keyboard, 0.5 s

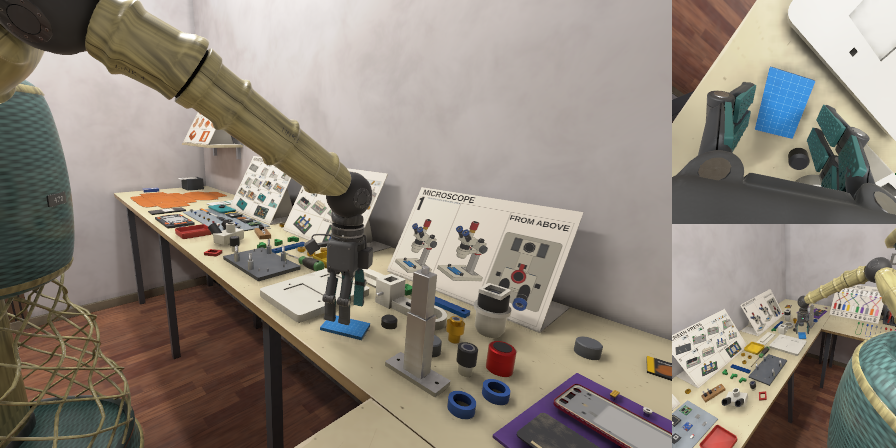R 25 343 657, -1 100 1, 39 0 92, 72. Base. Camera 393, 0 25 97, 100 -2 0

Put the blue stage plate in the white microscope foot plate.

> d3 f8 s1
